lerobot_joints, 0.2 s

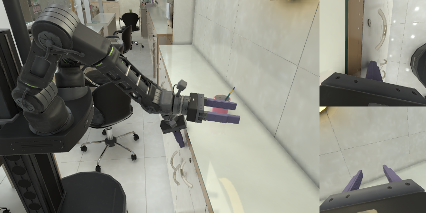R joints 17 27 9 117 7 -55 152, 707 -337 424, 96 -26 -6, -26 -97 0, 71. L joints -62 86 -53 81 59 31 78, 601 -100 110, 36 -6 -93, -92 16 -36, 0. Torso joints 581. Camera 423 -900 779, 8 87 -50, 100 -9 0
{"right_j1.pos": 17.5, "right_j2.pos": 26.7, "right_j3.pos": 8.8, "right_j4.pos": 116.5, "right_j5.pos": 6.9, "right_j6.pos": -55.4, "right_j7.pos": 152.5, "right_grip.pos": 65, "left_j1.pos": -62.2, "left_j2.pos": 85.6, "left_j3.pos": -52.7, "left_j4.pos": 80.9, "left_j5.pos": 58.7, "left_j6.pos": 31.2, "left_j7.pos": 77.6, "left_grip.pos": 0, "t1.pos": 581.4}

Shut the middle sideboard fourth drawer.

{"right_j1.pos": 15.6, "right_j2.pos": 26.7, "right_j3.pos": 6.9, "right_j4.pos": 116.5, "right_j5.pos": 7.2, "right_j6.pos": -55.5, "right_j7.pos": 153.1, "right_grip.pos": 65, "left_j1.pos": -62.2, "left_j2.pos": 85.6, "left_j3.pos": -52.8, "left_j4.pos": 80.9, "left_j5.pos": 58.8, "left_j6.pos": 30.7, "left_j7.pos": 77.4, "left_grip.pos": 0, "t1.pos": 581.1}
